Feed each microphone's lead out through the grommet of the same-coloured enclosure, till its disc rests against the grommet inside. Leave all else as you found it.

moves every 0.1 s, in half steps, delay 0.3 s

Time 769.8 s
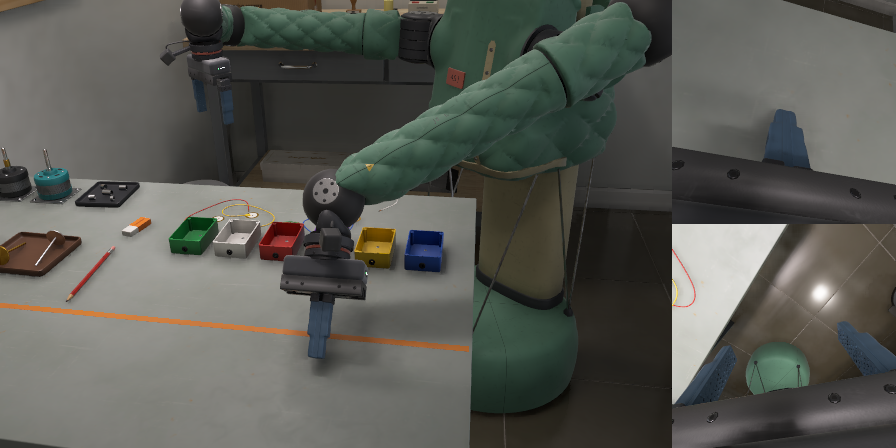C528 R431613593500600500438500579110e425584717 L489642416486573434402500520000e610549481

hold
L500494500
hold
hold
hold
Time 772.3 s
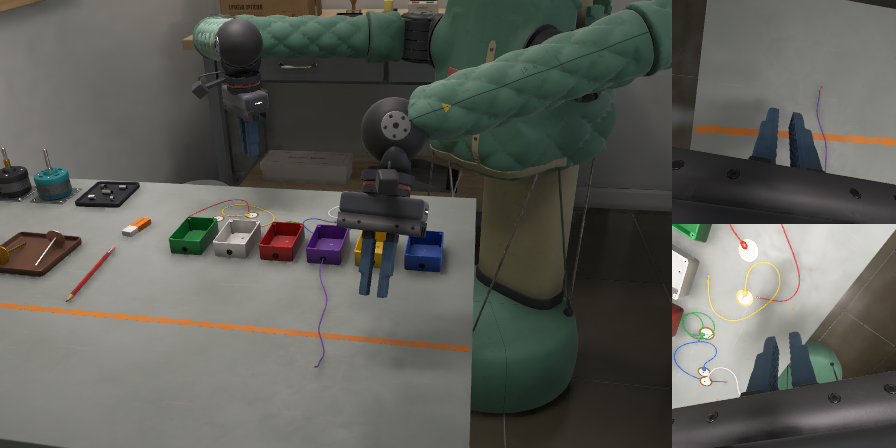C528 R456621550500600500445500584014e427584672 L511623428484588454406500533013e641544481

R528562455e518540446 L600484578524512489500e581532506
R514550475498502501500e512534468 L600486578523512487500e577536507
R508534486e508526476 L602486579522512485500e578540509
R505512496e505516485 L599486576520512486500e570544510
R502504499 L601486576520512486500
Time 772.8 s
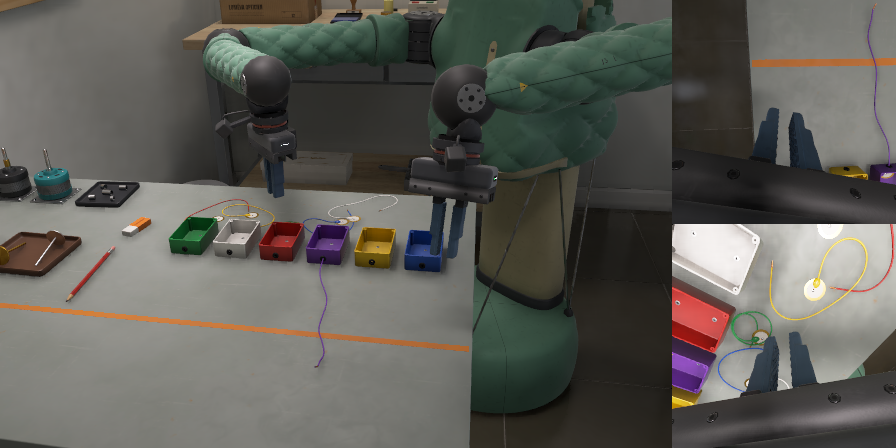C528 R468634529500600501449499586014e433590651 L537620448487596475410499544013e668550483

L586488566519510489500
R499496503 L572490556517508489500
L552492542512506491500
L533494526508504493500
L518496515
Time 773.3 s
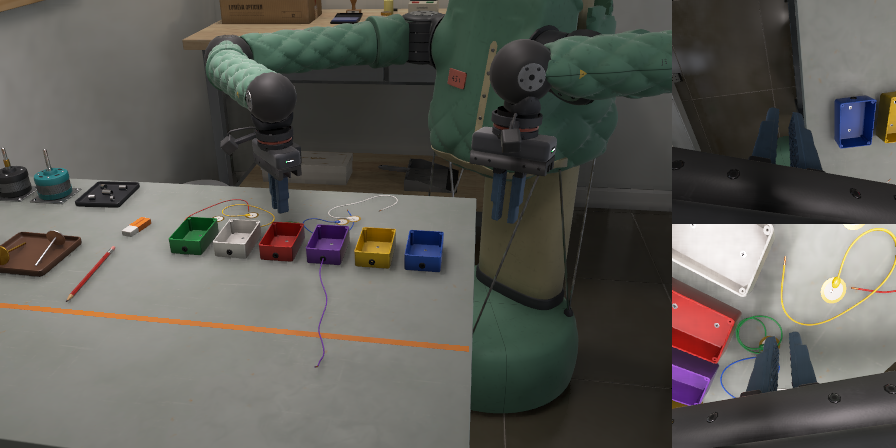C528 R470639527500600500450500587014e434593648 L562617467495600493416500554013e690563487

hold
hold
hold
R497504499500486500500
R496510495500472500500
